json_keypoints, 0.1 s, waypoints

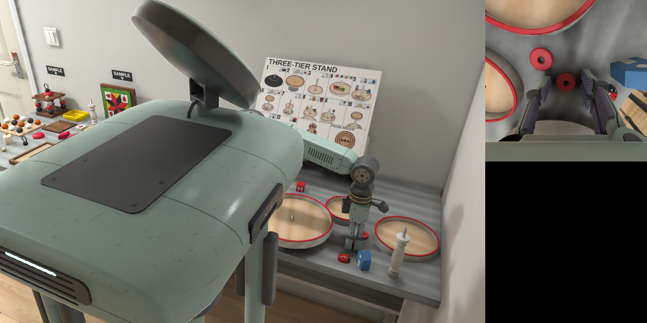R 570 -270 21, 0 0 -100, -97 -26 0, 52. Base. Camera -429 -346 816, 79 36 -49, 42 -91 1
{"arm": {"points": [569.9, -270.3, 141.0, 605.4, -261.0, 21.2, 535.6, -279.8, 20.9]}, "base": [0.0, 0.0, 0.000]}

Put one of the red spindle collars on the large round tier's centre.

{"arm": {"points": [570.0, -270.3, 141.3, 594.9, -263.9, 21.4, 546.4, -276.9, 21.2]}}
